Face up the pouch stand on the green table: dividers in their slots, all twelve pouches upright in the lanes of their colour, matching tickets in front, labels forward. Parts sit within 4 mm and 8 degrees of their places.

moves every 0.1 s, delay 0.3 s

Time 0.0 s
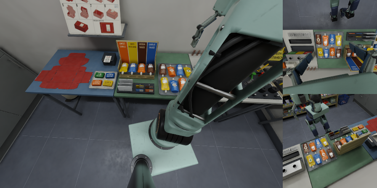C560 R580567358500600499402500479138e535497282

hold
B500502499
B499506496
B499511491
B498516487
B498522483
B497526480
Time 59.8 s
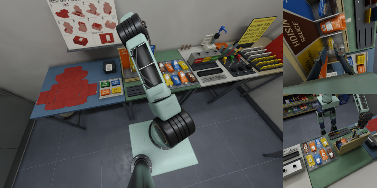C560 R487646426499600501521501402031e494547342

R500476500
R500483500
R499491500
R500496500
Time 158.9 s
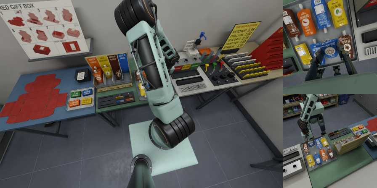C560 R545662380497599510598501521050e496532334

R501508499470500494500
R500509500471500494500
R500508500472500494500
R499506500478500496500
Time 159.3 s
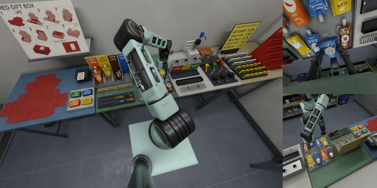C560 R546662378507593465598501521050e491554344

R499504500484500498500
R499502500491500499500
hold
hold
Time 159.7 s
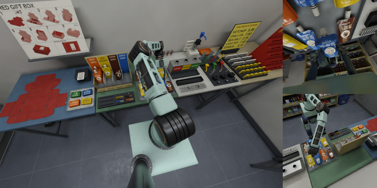C560 R546665378515570430598500521050e502579354

hold
hold
hold
R500502500502500500500
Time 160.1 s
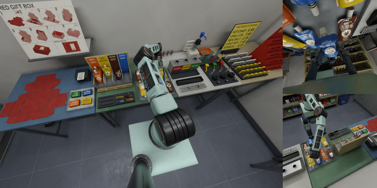C560 R546666378515564425598501521050e506585356

R500506500503500501500
R500510500505500501500
R500514500507500501500
R500515499508500501500
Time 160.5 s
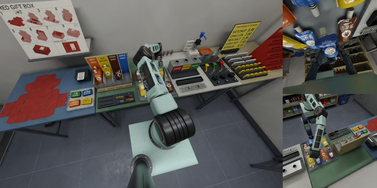C560 R546667378515566426598501521050e505585356

R501514497507500502500
R501512496505500501500
R501511495504500500500
R501510494503500501500
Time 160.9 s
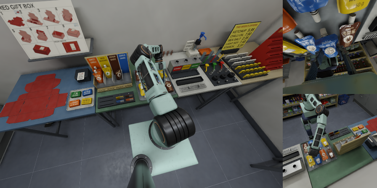C560 R546673378513573433598501521050e502582355

R501508494
R501508493501500500500
R501507493
R501506494501500500500
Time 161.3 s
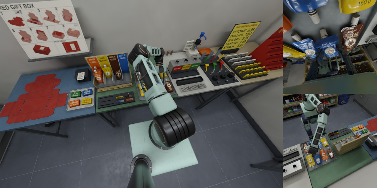C560 R547678375512577437598501521050e499580354

R502505496501500500507
R501503497
R500501498
hold
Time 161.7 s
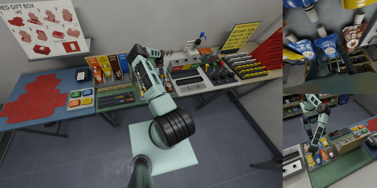C560 R547681373512578439598501521050e497580353

R500500500
hold
R500500500500500500512
hold
hold
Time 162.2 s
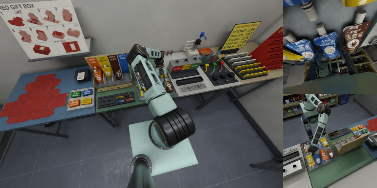C560 R547682372512578439598501521058e497580353

hold
R500499500
R500496500501500501500
R500491501503500501500
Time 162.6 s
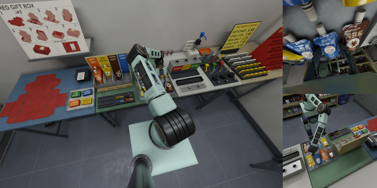C560 R547682372512578439598501521070e497580353

R500483503506500501500
R498477505510500502507
R497471511518500504500
R497468515525500505509e486443477
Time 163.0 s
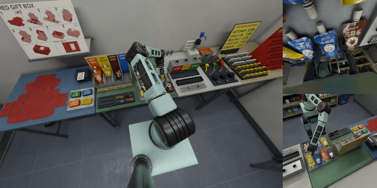C560 R547679372511580441598501521070e496578352

R497474513522500504500e491452478
R498483509514500503500e498468485
R499491506508500502500
R500496503504500501500
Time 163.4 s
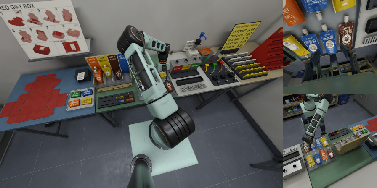C560 R546666377506594468598501521080e491557346

hold
hold
hold
R499504502502500500487
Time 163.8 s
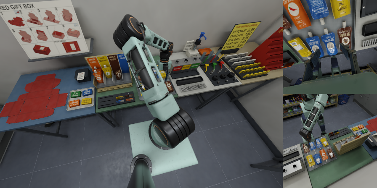C560 R546663379503598479598501521080e491548341

R498508505505500501465
R498511507508499502500
R498513509509499502460
R498513509510500502470
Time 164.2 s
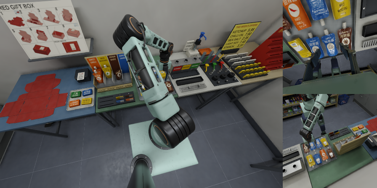C560 R545664380503598481598501521073e491548341

R498514508509500502480
R499515506506499501500
R499514503503499501500
R499512501
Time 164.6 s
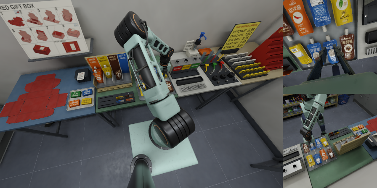C560 R545670384500600494598501522021e493545341

R500510500
R499508500
R500507500
R500506500
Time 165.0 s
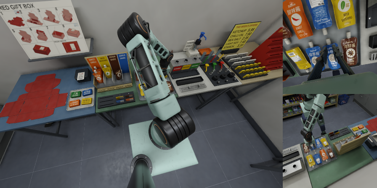C560 R544676385499600499597501523021e495547343

R500506500
R500505500
R501504500
hold
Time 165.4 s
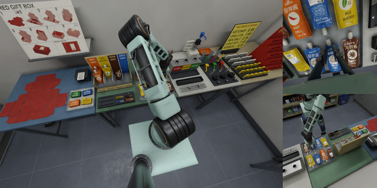C560 R544679385499600499597501523021e496549344

hold
hold
hold
hold
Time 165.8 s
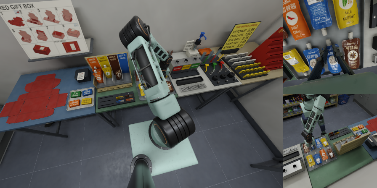C560 R544680385499600499597501523021e496550345

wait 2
R500498500
R500494500
R500489500
R500486500500500500508
R501484499499500499500
R501484498497500499529
